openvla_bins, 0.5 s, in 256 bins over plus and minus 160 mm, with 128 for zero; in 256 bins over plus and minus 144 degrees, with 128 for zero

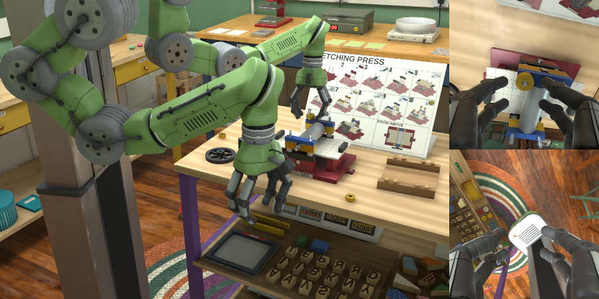R 67 115 953, 4 90 43, -81 28 -52, 48, tips 18 -32 146, 18 32 147, -18 32 146, -18 -32 147. L 264 -110 1535, -1 94 33, 93 13 -35, 46, tips 19 31 146, 18 -31 147, -18 -31 147, -18 31 147. Base. Camera 715, -4 -90 -43

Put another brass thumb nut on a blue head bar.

128 128 128 128 128 128 97 128 128 128 128 128 128 128 128 128 128 128 128 142 113 58 127 112 121 105 128 128 128 128 128 128 128 128 128 128 128 128 128 128 128
